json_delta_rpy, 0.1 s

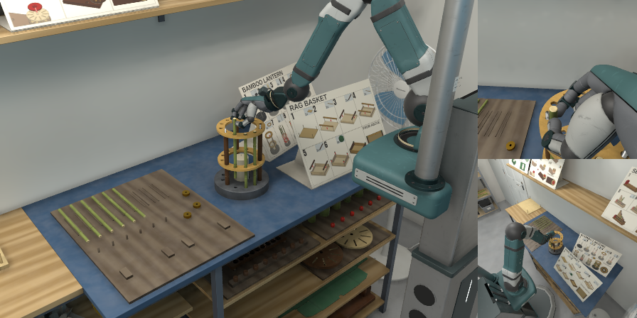R 550 248 1110, 23 62 -75, 96 -28 6, 0, tips 18 36 106, 19 56 108, 6 45 62. Base. Camera -541 1129 1764, 68 -56 -48, -64 -77 -2

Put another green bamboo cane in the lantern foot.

{"arm": {"position": {"x": -0.5, "y": 0.0, "z": -3.2}}}
